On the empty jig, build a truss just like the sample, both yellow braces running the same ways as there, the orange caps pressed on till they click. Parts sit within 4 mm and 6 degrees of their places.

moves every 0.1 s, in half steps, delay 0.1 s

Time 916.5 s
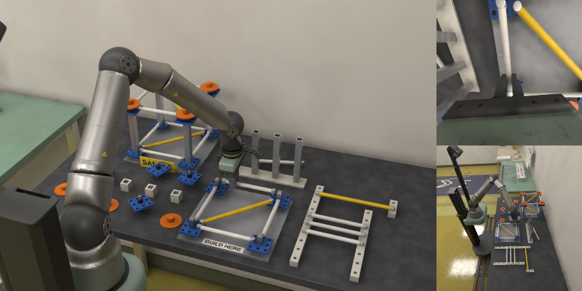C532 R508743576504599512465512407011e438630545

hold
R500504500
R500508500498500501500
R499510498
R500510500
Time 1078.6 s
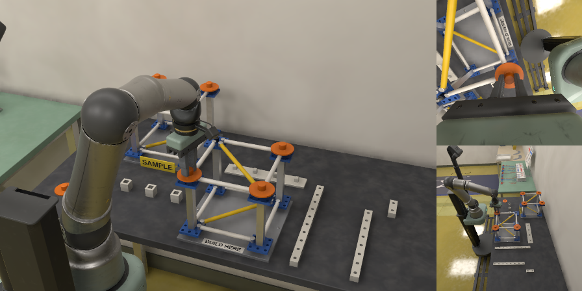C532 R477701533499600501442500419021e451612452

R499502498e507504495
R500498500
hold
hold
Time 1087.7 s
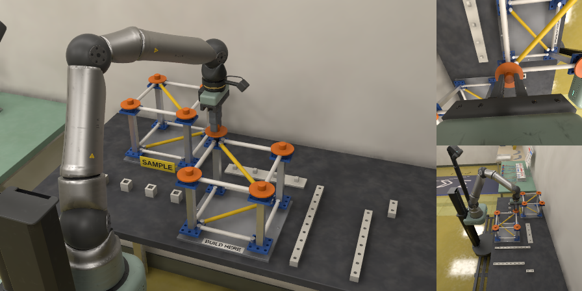C532 R495695580500600500465500406021e426614525

R498514501
R498516501
R500516500
R501516502
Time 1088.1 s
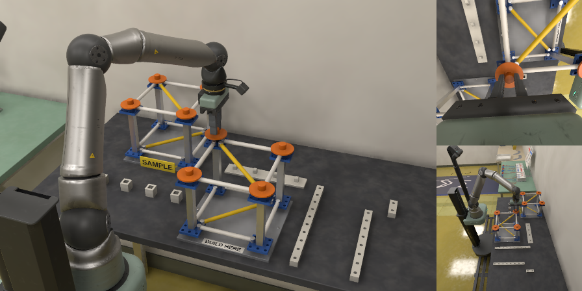C532 R495698580500600500465500406021e426614526

R501514502
R500512500
R500512500
R500512500
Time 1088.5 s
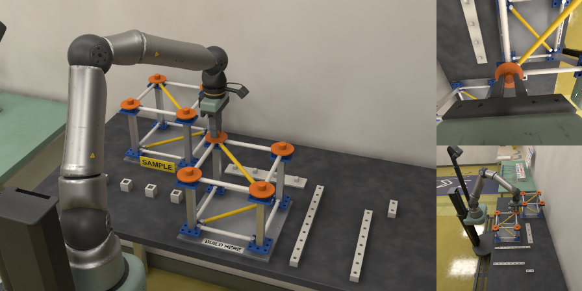C532 R495700580500600500465501406021e426615527

R500514500
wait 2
R500508500500500500516
R500502500
hold
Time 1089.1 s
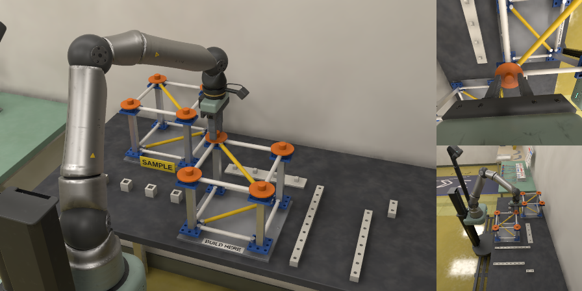C532 R495701580500600501465501406037e426615527

R499496498
hold
hold
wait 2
R500488500
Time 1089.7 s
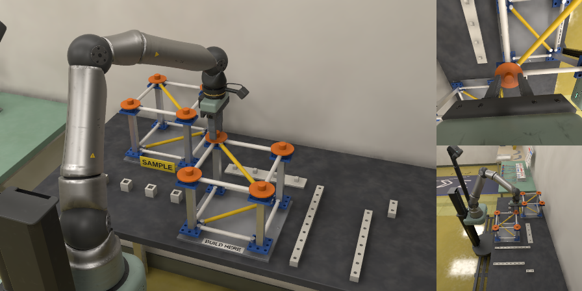C532 R495700580500600501465501406037e426615527

R500470500500500500540
R499446498500500500540
R496428495498500501540
R482426473498500501536
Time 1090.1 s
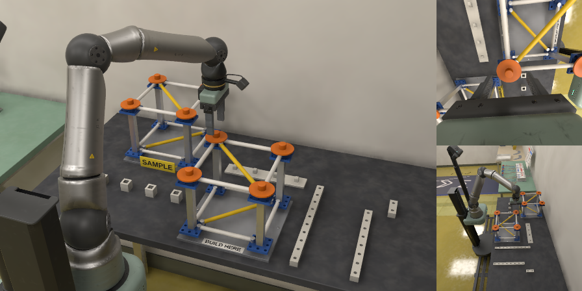C532 R495691580500600500465500406084e426613524

R465434450500500500500
R450452430
R444474422
R446488423
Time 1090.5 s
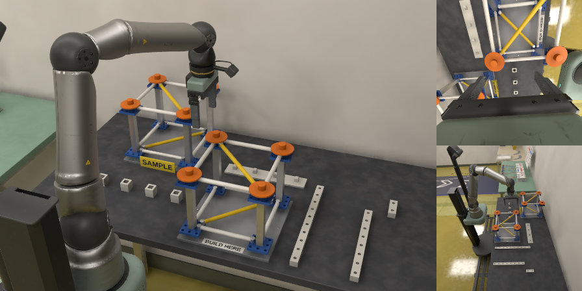C532 R486679568500600501465501406110e423606507

R452496430
R465500450
R478502470
R490502487
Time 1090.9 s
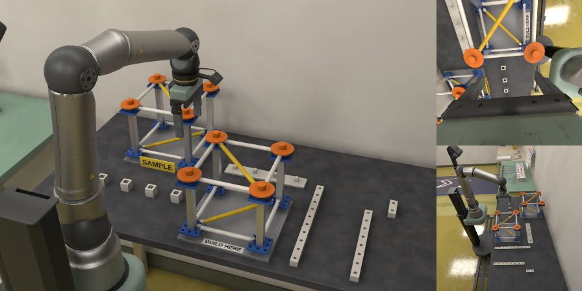C532 R477678555500600501465501406110e429603480

hold
hold
hold
hold
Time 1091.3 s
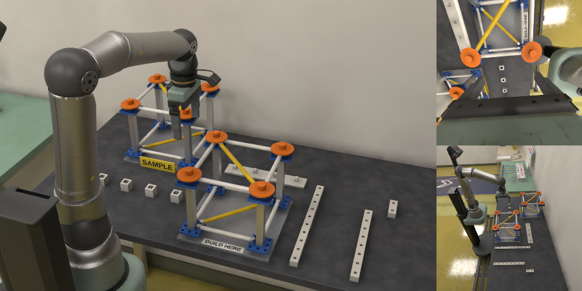C532 R476678554500600500465500406110e429603477

hold
hold
hold
hold
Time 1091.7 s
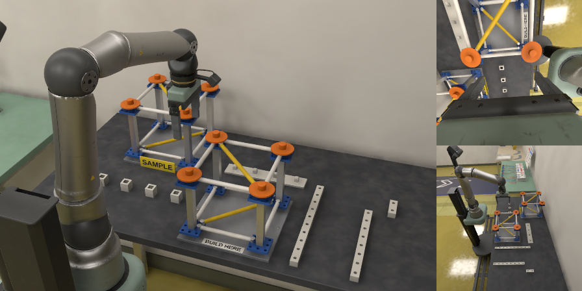C532 R476678553500600500465500406110e429603478

hold
hold
hold
hold
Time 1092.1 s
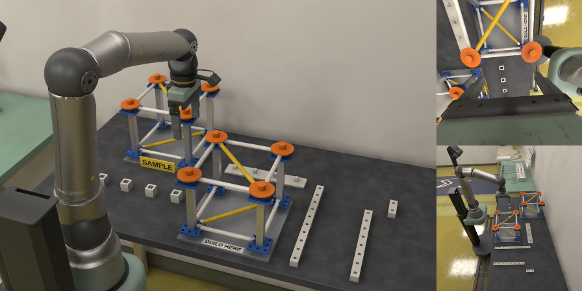C532 R476678554500600500465500406110e429603478

done
